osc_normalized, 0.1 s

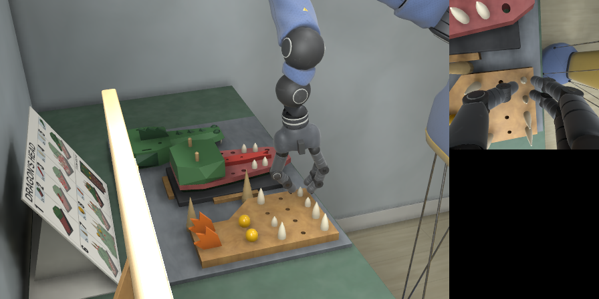R 555 -9 71, -12 -6 -99, -99 2 12, 22, tips 0 -23 176, 15 22 178, -15 21 178. Base. Camera 869 1090 809, -10 -87 -49, -99 13 -3

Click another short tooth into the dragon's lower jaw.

[0.000, -0.001, -0.019, 0.000, 0.000, 0.000, 0.72, 0.000, 0.000, 0.000, 0.000, 0.000, 0.000, 0.000, 0.000, 0.000, 0.000, 0.000, 0.000]
